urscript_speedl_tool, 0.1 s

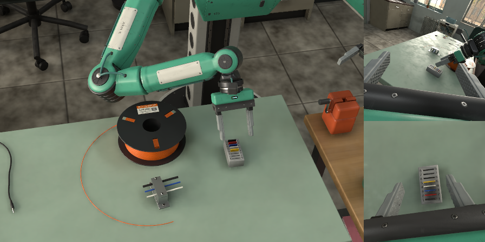R 184 1167 1051, 15 81 -57, -98 5 -19, 70. L 507 1012 1138, -78 7 -62, -62 -13 77, 110. Camera 1252, 2 73 68, 100 -3 0

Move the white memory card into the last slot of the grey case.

speedl(in_tool([-0.009, 0.001, 0.031, -0.24, 0.14, 0.00]), a=5) # right
rq_move(93) # right
speedl(in_tool([0.000, 0.000, 0.000, 0.00, 0.00, 0.00]), a=5) # left
rq_move(0) # left
